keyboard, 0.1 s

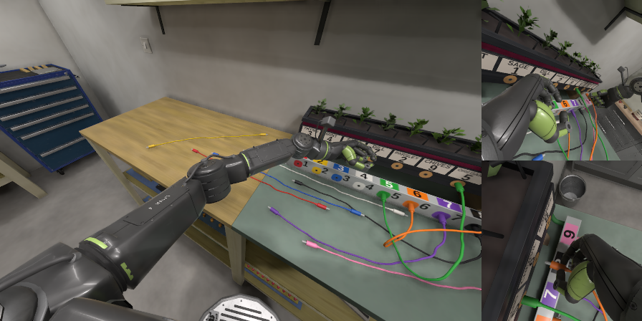R 692 392 233, -20 78 59, 66 56 -50, 2, tips 18 35 106, 18 58 108, 6 45 63, -10 43 56, -22 42 51. L 394 329 340, 71 21 -67, -69 1 -73, 9, tips 18 -30 107, 18 -63 107, 6 -44 74, -10 -40 66, -21 -39 60. Base. Camera 504, 0 68 74, 100 0 0

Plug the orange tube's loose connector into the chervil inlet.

R> d2 w4 x2
